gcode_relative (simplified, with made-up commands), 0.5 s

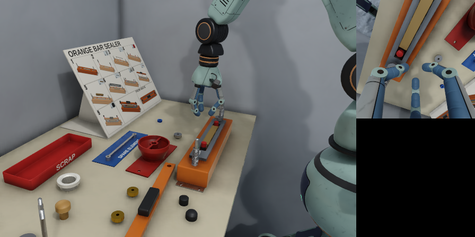R 385 -87 99, 0 0 -100, 99 17 0, 33, tips 0 -25 146, 21 12 147, -21 12 146. Base. Camera 51 748 437, 42 -82 -38, -88 -48 7

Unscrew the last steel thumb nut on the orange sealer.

G91 G1 X-38.4 Y-32.2 Z-21.6 A0.0 B0.0 C0.0 S33.0
